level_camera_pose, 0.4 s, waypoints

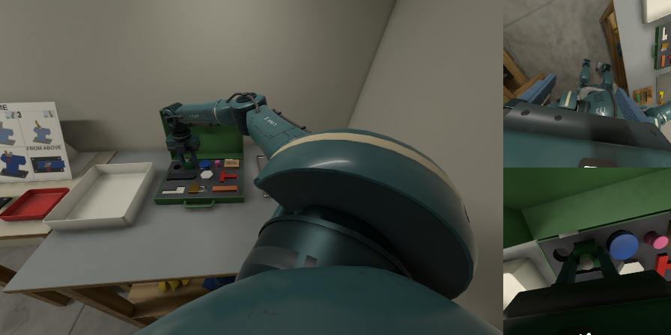R -254 464 570, -1 100 0, 100 1 3, 37. L -327 -44 -92, 0 100 0, 50 0 87, 110. Base. Head -60 41. Camera 519, 0 65 76, 100 0 0
R436616393499600500600501503037 L418489227500600500550500587110 B500500500 E500500

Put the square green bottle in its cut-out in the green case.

R436617393499600500600501503047
